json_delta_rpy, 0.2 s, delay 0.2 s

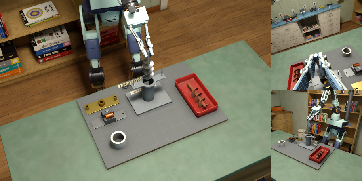R 653 92 311, 85 16 -51, 18 -98 -1, 12. Base. Camera 1741 -119 1388, -64 9 -77, 18 98 -3

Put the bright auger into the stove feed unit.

{"arm": {"position": {"x": 0.2, "y": 0.3, "z": -0.1}, "grip": 0.00}}
